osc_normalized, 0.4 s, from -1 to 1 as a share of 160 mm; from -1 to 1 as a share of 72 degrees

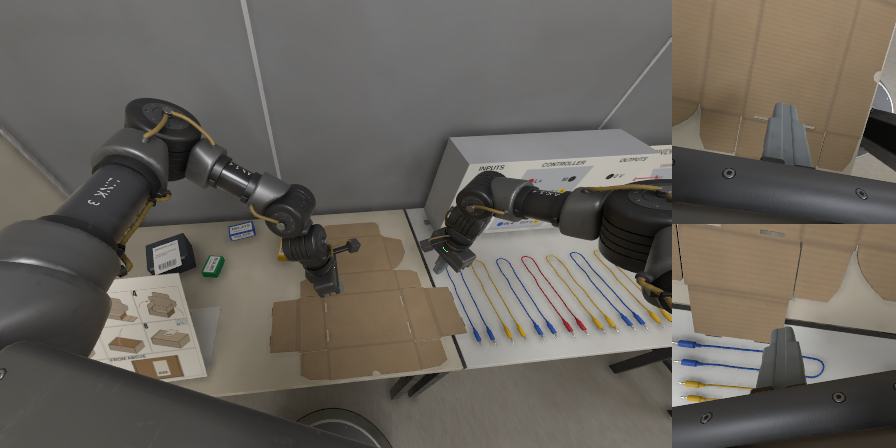R 586 -176 904, -3 4 -100, 76 65 1, 0. L 445 87 935, 10 -32 -94, -95 -32 0, 0. Base. Camera 128 19 1544, 65 16 -74, 23 -97 0

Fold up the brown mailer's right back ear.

[0.100, 0.016, -0.518, -0.022, -0.006, 0.036, 1.00, 0.207, -0.330, -0.518, -0.096, -0.034, -0.001, 1.00, 0.000, 0.000, 0.000]
